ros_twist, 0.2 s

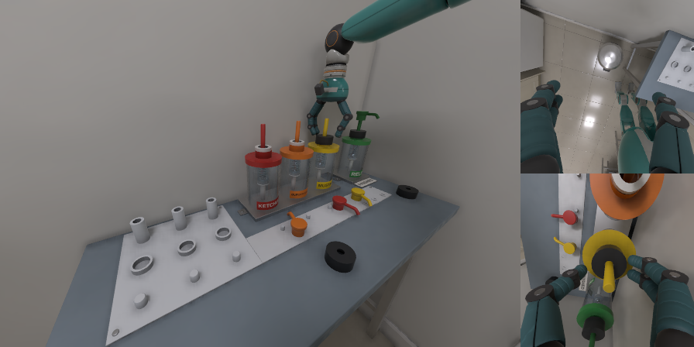R 421 -604 196, -2 2 -100, 100 0 -2, 58, tips 0 -38 145, 12 37 147, -12 37 147. L 490 290 369, 0 0 -100, 0 -100 0, 126, tips 0 75 145, 12 -74 147, -12 -74 147. Base. Head -45 24. Camera 174 -65 296, 65 -64 -41, -70 -71 0

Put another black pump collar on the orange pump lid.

right_twist: {linear: {x: -0.031, y: 0.005, z: 0.150}, angular: {x: 0.00, y: 0.00, z: 0.05}}
right_gripper: {position: 0.058}
right_thumb: {thumb_x: 0.000, thumb_y: 0.000, thumb_z: 0.000}
right_index: {index_x: 0.000, index_y: 0.000, index_z: 0.000}
right_middle: {middle_x: 0.000, middle_y: 0.000, middle_z: 0.000}
left_twist: {linear: {x: 0.000, y: 0.000, z: 0.000}, angular: {x: 0.00, y: 0.00, z: 0.00}}
left_gripper: {position: 0.126}
left_thumb: {thumb_x: 0.000, thumb_y: 0.000, thumb_z: 0.000}
left_index: {index_x: 0.000, index_y: 0.000, index_z: 0.000}
left_middle: {middle_x: 0.000, middle_y: 0.000, middle_z: 0.000}
cmd_vel: {linear: {x: 0.000, y: 0.000}, angular: {z: 0.00}}
head: {pan: 0.00, tilt: 0.00}
